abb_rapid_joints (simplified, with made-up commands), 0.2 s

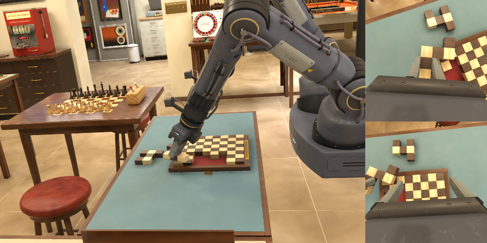R joints -47 48 -37 115 70 -4 130, 514 -93 109, 54 -1 -84, 0 -100 0, 110. L joints 8 48 21 108 78 -20 68, 545 86 73, 48 -24 -85, -44 -90 0, 26. Torso joints 539. Base. Camera 325 1136 550, 17 -93 -33, -99 -14 -10
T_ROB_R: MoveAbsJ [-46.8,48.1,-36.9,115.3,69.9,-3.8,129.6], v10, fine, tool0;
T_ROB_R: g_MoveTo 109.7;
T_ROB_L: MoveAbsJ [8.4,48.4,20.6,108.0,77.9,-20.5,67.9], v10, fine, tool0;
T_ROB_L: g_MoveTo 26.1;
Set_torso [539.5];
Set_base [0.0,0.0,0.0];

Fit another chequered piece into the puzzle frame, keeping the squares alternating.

T_ROB_R: MoveAbsJ [-40.9,43.5,-34.3,116.9,66.2,-5.1,127.2], v150, fine, tool0;
T_ROB_L: MoveAbsJ [9.4,49.8,27.7,114.7,66.6,-34.0,89.5], v200, fine, tool0;
T_ROB_L: g_MoveTo 16.6;
Set_base [0.1,0.0,0.0];
